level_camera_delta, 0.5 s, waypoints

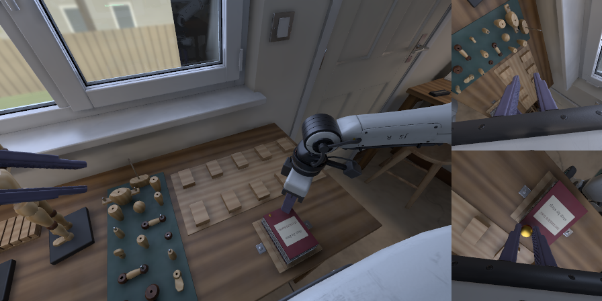R 179 489 278, 0 100 0, -54 0 -84, 24. L -248 250 190, 25 77 59, -15 -57 81, 30. Base. Camera 570, 0 70 71, 100 0 0

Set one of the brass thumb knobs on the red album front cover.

R500506499500500500490 L500500500 B500500500
